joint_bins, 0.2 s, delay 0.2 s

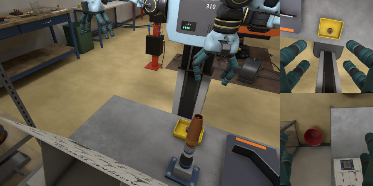R joints 6 108 12 117 -66 98 120, 365 -372 347, 0 0 -100, 0 100 0, 112, tips 19 -66 131, 19 66 131, -19 66 131, -19 -66 131. L joints 97 39 -80 107 -81 102 -11, 433 120 301, 0 0 -100, 18 -98 0, 58, tips 19 37 131, 19 -37 131, -19 -36 131, -19 36 131. Torso joints 786. Base. Camera 914 136 554, -71 -39 -59, -48 88 0

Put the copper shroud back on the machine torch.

done
